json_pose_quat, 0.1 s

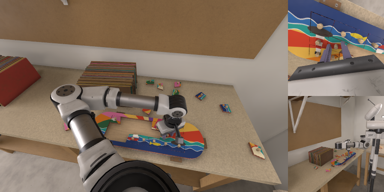R 487 -172 37, -1 0 -100, -21 98 0, 31. Base. Head -10 47. Camera 248 -14 596, 67 -12 -73, -17 -98 0
{"arm": {"position": [0.487, -0.172, 0.037], "rotation": [0.004, 0.105, -0.994, -0.001], "gripper": 0.031}, "base": [0.000, 0.000, 0.000], "head": [-0.174, 0.820]}

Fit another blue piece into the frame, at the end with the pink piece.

{"arm": {"position": [0.487, -0.173, 0.045], "gripper": 0.035}, "head": [-0.172, 0.820]}
